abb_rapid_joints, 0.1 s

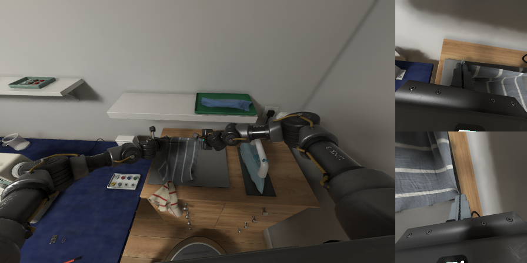R joints 76 23 -110 89 -18 -39 -138, 668 -70 921, 69 31 -66, 71 -11 69, 2. L joints 60 32 -91 89 -4 -45 -94, 691 145 917, 81 -21 -55, -25 -97 0, 2. Torso joints 826. Base. Head -5 45. Camera 132 -7 1524, 70 -6 -71, -9 -100 0
T_ROB_R: MoveAbsJ [76.0,22.7,-109.6,88.8,-17.8,-38.7,-137.6], vmax, fine, tool0;
T_ROB_R: g_MoveTo 1.6;
T_ROB_L: MoveAbsJ [59.6,31.6,-91.1,88.9,-4.0,-44.9,-94.0], vmax, fine, tool0;
T_ROB_L: g_MoveTo 2.0;
Set_torso [826.2];
Set_base [0.0,0.0,0.0];
Set_head [-5.0,45.1];

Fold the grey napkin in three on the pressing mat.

T_ROB_R: MoveAbsJ [76.6,23.5,-108.7,92.9,-20.7,-41.0,-135.1], vmax, fine, tool0;
T_ROB_R: g_MoveTo 2.7;
T_ROB_L: MoveAbsJ [58.8,33.7,-93.3,93.4,2.9,-47.1,-97.5], vmax, fine, tool0;
T_ROB_L: g_MoveTo 3.0;
Set_base [0.1,0.0,0.0];
